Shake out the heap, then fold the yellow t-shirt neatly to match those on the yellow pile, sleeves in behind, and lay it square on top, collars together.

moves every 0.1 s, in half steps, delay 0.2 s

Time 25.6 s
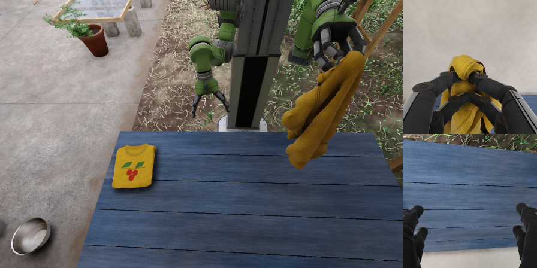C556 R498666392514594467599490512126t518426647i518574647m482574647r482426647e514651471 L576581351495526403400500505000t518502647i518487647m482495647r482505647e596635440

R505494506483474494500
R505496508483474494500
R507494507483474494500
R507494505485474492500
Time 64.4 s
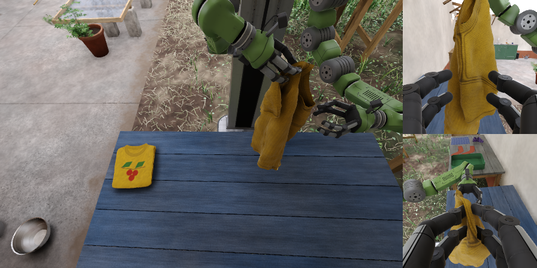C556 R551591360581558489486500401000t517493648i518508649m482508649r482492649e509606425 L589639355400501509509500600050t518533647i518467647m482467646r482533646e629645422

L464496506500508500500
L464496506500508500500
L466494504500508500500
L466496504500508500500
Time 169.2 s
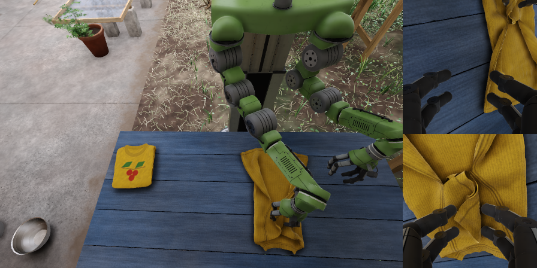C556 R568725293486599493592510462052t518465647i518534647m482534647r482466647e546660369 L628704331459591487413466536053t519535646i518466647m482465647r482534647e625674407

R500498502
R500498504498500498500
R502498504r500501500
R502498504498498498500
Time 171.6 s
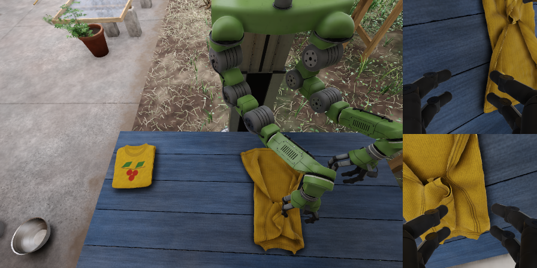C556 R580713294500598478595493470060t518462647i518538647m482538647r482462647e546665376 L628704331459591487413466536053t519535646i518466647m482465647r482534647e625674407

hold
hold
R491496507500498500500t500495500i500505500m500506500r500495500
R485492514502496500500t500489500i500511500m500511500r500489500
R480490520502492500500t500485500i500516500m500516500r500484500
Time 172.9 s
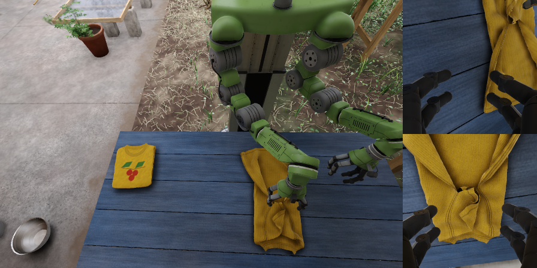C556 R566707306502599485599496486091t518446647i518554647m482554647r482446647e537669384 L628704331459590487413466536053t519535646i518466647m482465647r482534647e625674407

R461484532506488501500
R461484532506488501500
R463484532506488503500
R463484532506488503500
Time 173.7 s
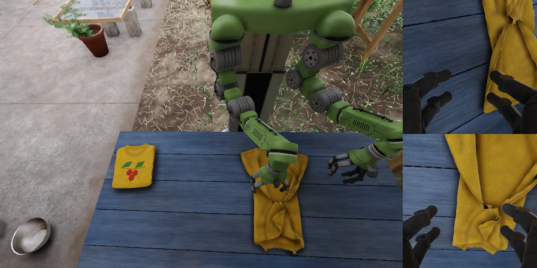C556 R551700320501600493600499505091t518446647i518554647m482554647r482446647e529665394 L628704331459591487413466536053t519535646i518466647m482465647r482534647e625673407

R485492514
R493496507502498500500
hold
R498498502
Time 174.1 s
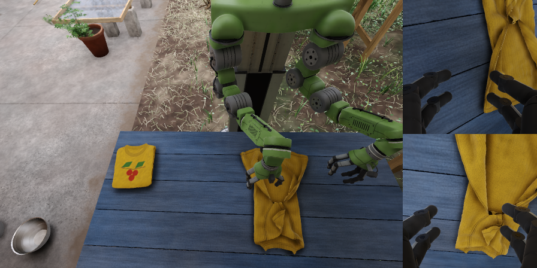C556 R547699323501600495600500509091t518446647i518554647m482554647r482446647e527664396 L628704331459591487413466536053t519535646i518466647m482465647r482534647e625673407

hold
B499500500
B490500500
B476500500
L499496508 B464500500
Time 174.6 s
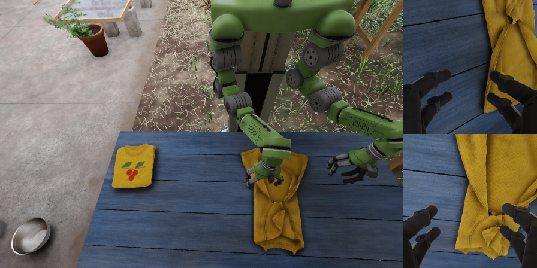C556 R547699323501600495600500510091t518446647i518554647m482554647r482446647e527664397 L628704332459591487413466536053t519535646i518466647m482465647r482534647e625673408

B461500500
B470500500
B486500500
hold
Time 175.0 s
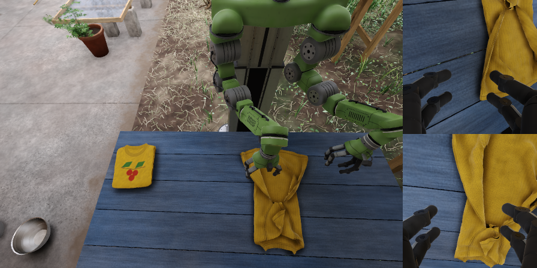C556 R548698340501600494600500510091t518446647i518554647m482554647r482446647e528664413 L629704348459590487413466536053t519535646i518466647m482465647r482534647e626673423

L498510480502502500500
L497504490
hold
hold
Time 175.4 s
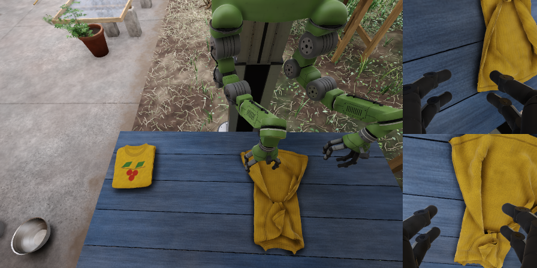C556 R548700338501600495600500509091t518446647i518554647m482554647r482446647e528664412 L629705347459591488413466537053t519535646i518466647m482465647r482534647e626674423

L499494512
hold
hold
hold
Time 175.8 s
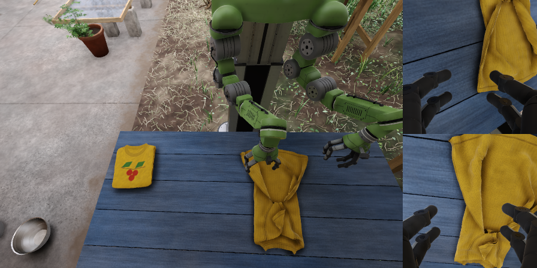C556 R548698341501600494600500510091t518446647i518554647m482554647r482446647e528664413 L629704349459590487413467537053t519535646i518466647m482465647r482534647e626674424

hold
R499488506e500492500 L499488506e500492500
R499474506e500478498 L499474506e500478498
R498462504e500466498 L498462504e500466498
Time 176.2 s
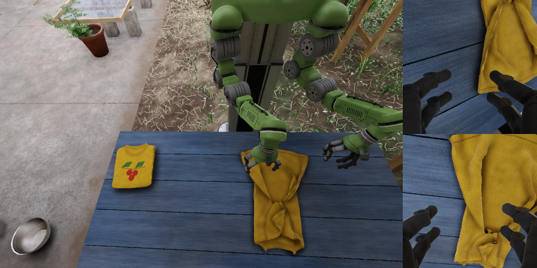C556 R548699339501600495600500509091t518446647i518554647m482554647r482446647e528663413 L629704348459591487413466537053t519535646i518466647m482465647r482534647e626673424

R498454502e500456496 L498454502e502456496
R498448500e500450496 L500448500e502450496
R498448500e500450498 L500446500e502450496
R498452502e500452498 L498450502e500454498
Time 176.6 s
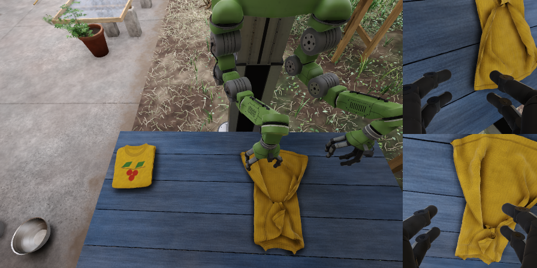C556 R548690340501600495600500510091t518446647i518554647m482554647r482446647e528654412 L629695348459590487413466537053t519535646i518466647m482465647r482534647e626663423

R498454504e500456498 L498454504e500456500
R498456504e500458498 L498456504e500456500
R500458502e500458498 L498456502e500458498
R500458502e500458498 L498456502e500458498
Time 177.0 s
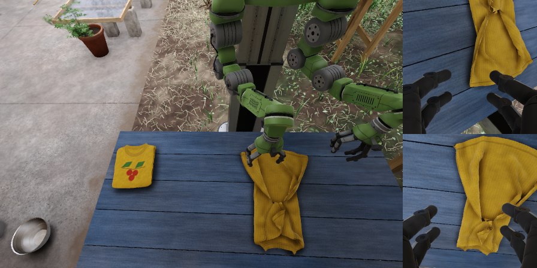C556 R548679340501600495600500510091t518446647i518554647m482554647r482446647e528644412 L629685348459590487413466537053t519535646i518466647m482465647r482534647e626653424

R498462502e500462498 L498462502e500462498
R498474502e498472500 L498474502e500472500
R498488502e500488498 L498488502
hold
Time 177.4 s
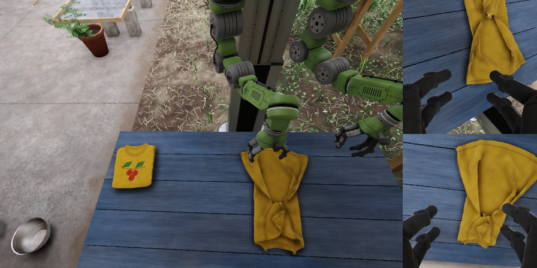C556 R548671340501600495600500510091t518446647i518554647m482554647r482446647e528636413 L629676348459590487413466537053t519535646i518466647m482465647r482534647e626645424

Re500500498 Le500500498
hold
hold
R492504505500500498500t500504500i500498500m500498500r500503500 L496506504t500498500i500503500m500503500r500497500
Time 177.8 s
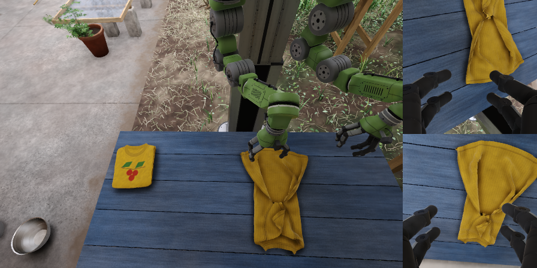C556 R548670340501600495600500510091t518446647i518554647m482554647r482446647e528635413 L629676348459591487413466537053t519535646i518466647m482465647r482534647e626645424

R485508508502500496500t500510500i500492500m500492500r500508500 L493514507502502500500t500495500i500505500m500505500r500495500
R477514513501500494500t500513500i500488500m500488500r500512500 L489524507506502499500i500505500m500505500r500495500
R471520513501498492500t500509500i500488500m500488500r500512500 L487532509506502499500t500495500i500505500m500505500r500496500
R464526516503498490500i500488500m500488500r500512500 L485540512506504499500t500498500i500505499m500505499r500495499
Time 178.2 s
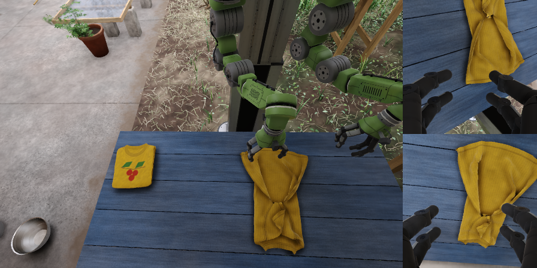C556 R546672341503600495600498510081t518452647i518550647m482550647r482450647e526637414 L628678349459591489414466537048t519532646i518468647m482468647r482531647e625646424

R462528516503498488500t500502500i500495500m500495500r500505500 L483544512508504499500t500492498i500513497m500513497r500487497
R460530519503500488500t500503500i500495500m500495500r500505500 L481548512510504499500t500499500i500503499m500503499r500497499
R460530519503500490500t500504500i500496500m500496500r500504500 L481548512508504499500i500498501m500498501r500502501
R460530519503498490500t500505500 L481546512508504499500
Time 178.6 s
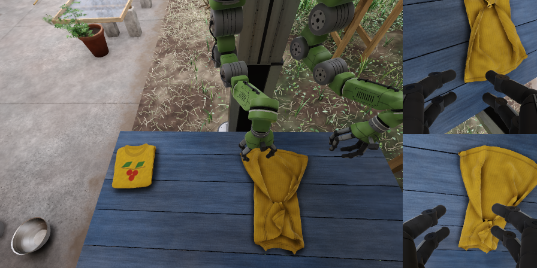C556 R539678344511599497599489511063t518459647i518538647m482539647r482462647e521642418 L625688351460591495415464537033t519526646i518477645m482477645r482523645e624650424

R460530519503498488500t500502500i500497500m500497500r500503500 L483548512508504499500i500496501m500496501r500504501
R460530517503498488500t500509499i500487498m500487498r500512498 L483548512508504499500
R460530517505498489500t500503499i500496499m500496499r500503499 L483548512508504499500
R460532519505500489500t500501500i500502500m500501500r500499500 L483548512508504499500
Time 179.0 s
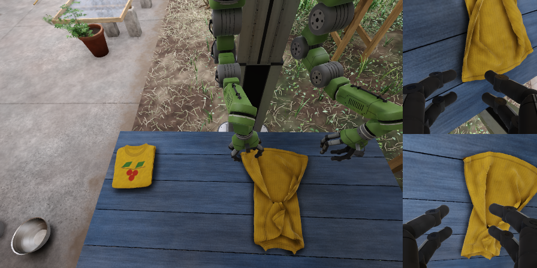C556 R531685347520598499597480511054t518464647i518534647m482535647r482465647e516646422 L621699353460592503416462538039t519528646i518473647m482473647r482527647e623655424

R462532518503500488500 L483548512508504499500
R462530518503498488500 L481546512508504499500
R460530519503498490500 L483546514508506499500
R466528516503498490500 L485542512508504499500
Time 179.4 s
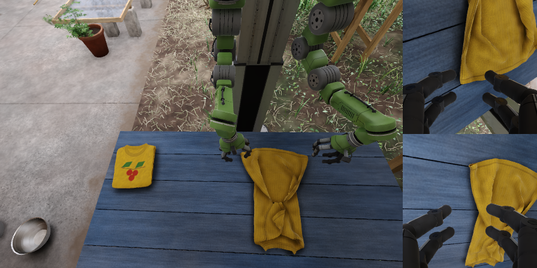C556 R522692351529596502595471511051t518466647i518533646m482533646r482467646e512650425 L617710356461591510417460538039t519528646i518473647m482472647r482527647e622659424

R471522513501500492500 L487536509506502499500
R477516511501500494500 L491528507504502500500
R485512508 L495518507502502500500
R492506505 L496508504
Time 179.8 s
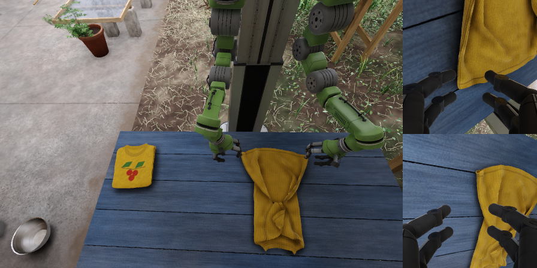C556 R515698354536593504592464511052t518466647i518534647m482534647r482466646e509652426 L614719358462591517417458538039t519528646i518473647m482472647r482527647e621662423

R498500504500500500500 L498500502500500500500
L500498502
hold
hold
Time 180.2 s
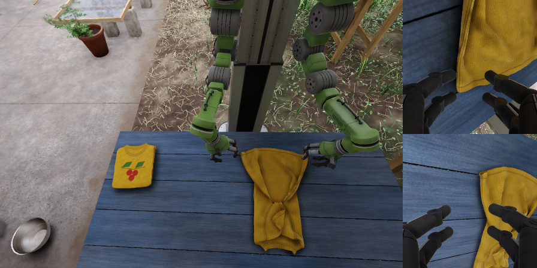C556 R514699355537593504592463511052t518466647i518534647m482534647r482466646e508652426 L613721359462591518418458538039t519528646i518473647m482472647r482527647e621662423

hold
hold
R502500502
hold
R500498502
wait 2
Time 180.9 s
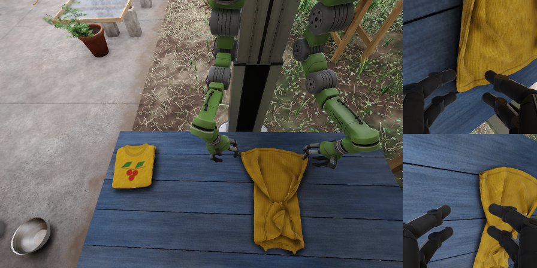C556 R514699355537593504592463512052t518466647i518534647m482534647r482466646e508652426 L613721359462591518418458538039t519528646i518473647m482472647r482527647e621662423

L500502502
L500506502
L500508500
L498512500
L498516500
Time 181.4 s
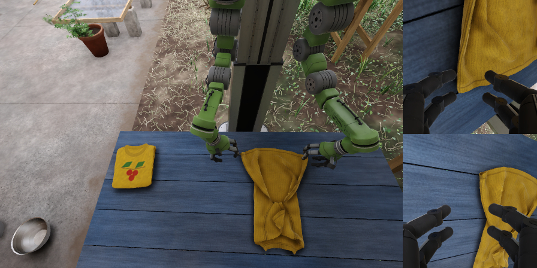C556 R514699355537593504592463512052t518466647i518534647m482534647r482466646e508652426 L613722358462591518418458538039t519528646i518473647m482472647r482527647e621663423

L498518500
L498516500
L498516500
L498516502
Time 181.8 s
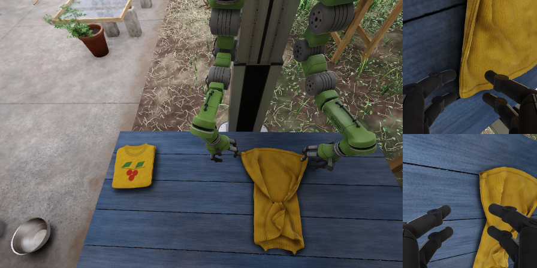C556 R514699354537593504592463512052t518466647i518534647m482534647r482466646e508652426 L613726358462591518418458538039t519528646i518473647m482472647r482527647e621664422

L498514502
L500510500
L500506500
L500504502
